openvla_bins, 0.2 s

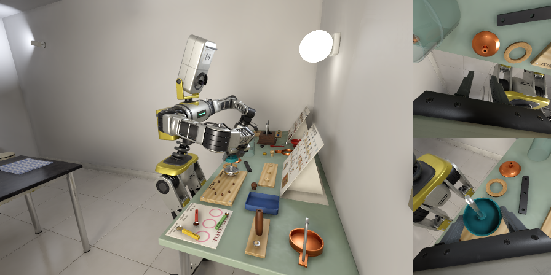R 134 108 1103, -24 57 79, 92 -14 38, 79. L 186 20 1344, -38 84 40, -38 25 -89, 37. Base. Camera 1314, -5 -97 -26

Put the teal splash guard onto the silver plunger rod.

129 145 133 128 128 128 159 128 128 128 128 128 128 86 128 128 128
